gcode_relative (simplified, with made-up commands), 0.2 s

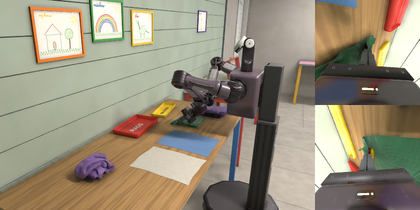R 473 -73 814, 78 11 -61, -61 0 -79, 2. L 467 76 813, 78 -10 -61, 62 -1 79, 2. Base. Camera -280 1641 1486, 49 -82 -31, -86 -51 0

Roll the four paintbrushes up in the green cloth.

T1 G91 G1 X-3.6 Y-0.1 Z-2.7 A-0.4 B-1.1 C0.0 S0.0
T2 G91 G1 X-3.2 Y-0.4 Z-2.5 A0.0 B-1.2 C0.0 S4.8
